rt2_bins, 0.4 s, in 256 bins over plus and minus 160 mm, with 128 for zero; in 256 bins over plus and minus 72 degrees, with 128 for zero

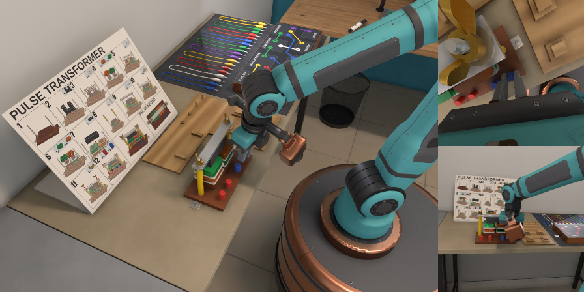R 460 -22 29, 12 -12 -98, -70 -72 0, 14. Camera 575 638 726, -5 -71 -70, -100 8 0

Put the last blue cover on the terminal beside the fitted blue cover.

0 127 128 127 128 128 128 255
